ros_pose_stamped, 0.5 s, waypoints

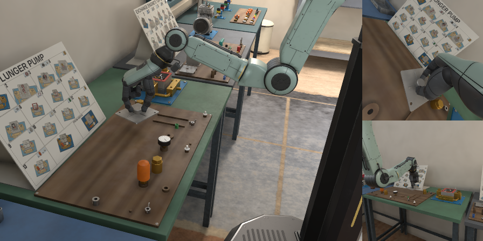R 626 -39 881, 1 0 -100, 99 12 1, 12, tips 19 34 148, 21 76 150, 8 54 76, -13 52 68. Base. Camera 496 1088 1458, -2 -88 -48, -100 -1 6
pose: {position: {x: 0.6261, y: -0.0387, z: 0.8814}, orientation: {x: 0.662, y: 0.750, z: 0.004, w: 0.001}}
gripper: {position: 0.0116}
thumb: {thumb_x: 0.0195, thumb_y: 0.0344, thumb_z: 0.1484}
index: {index_x: 0.0209, index_y: 0.0765, index_z: 0.1499}
middle: {middle_x: 0.0082, middle_y: 0.0537, middle_z: 0.0758}
ring: {ring_x: -0.0134, ring_y: 0.0521, ring_z: 0.0676}
base: {forward: 0.0000, left: 0.0000, turn_left: 0.000}

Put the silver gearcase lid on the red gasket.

pose: {position: {x: 0.6171, y: -0.1201, z: 0.9078}, orientation: {x: 0.842, y: 0.540, z: 0.002, w: 0.003}}
gripper: {position: 0.0000}
thumb: {thumb_x: 0.0216, thumb_y: 0.0533, thumb_z: 0.1433}
index: {index_x: 0.0239, index_y: 0.0574, index_z: 0.1439}
middle: {middle_x: 0.0082, middle_y: 0.0538, middle_z: 0.0763}
base: {forward: 0.0002, left: 0.0000, turn_left: 0.000}
